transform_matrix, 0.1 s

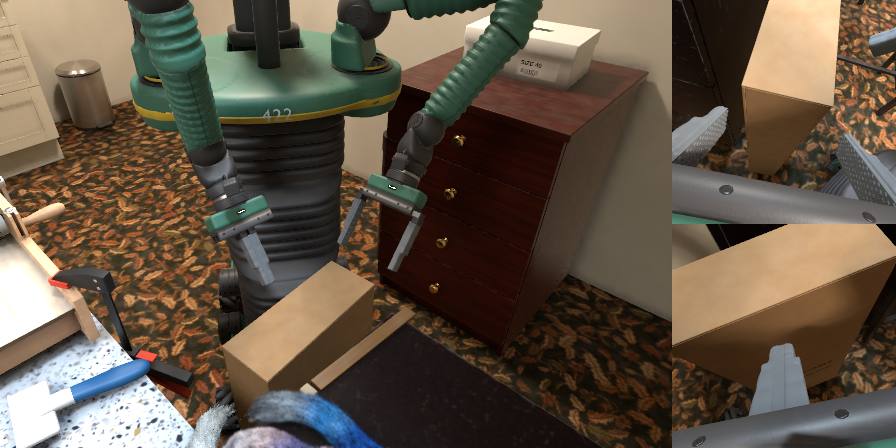R 401 -51 693, 56 32 -76, 50 -87 0, 0. L 378 148 708, 43 -51 -74, -76 -65 0, 110. Base. Camera 1072 -39 1302, -79 14 -59, 18 98 0
right matrix: 0.662 0.498 0.559 0.401 0.382 -0.867 0.320 -0.051 0.644 0.002 -0.765 0.693; gripper: 0.000
left matrix: 0.481 -0.761 0.435 0.378 -0.567 -0.648 -0.509 0.148 0.669 -0.002 -0.743 0.708; gripper: 0.110
base: 0.000 0.000 0.000

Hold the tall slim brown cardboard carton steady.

right matrix: 0.663 0.498 0.559 0.401 0.382 -0.867 0.320 -0.051 0.644 0.002 -0.765 0.693
left matrix: 0.476 -0.767 0.430 0.387 -0.570 -0.642 -0.513 0.139 0.669 -0.001 -0.743 0.694
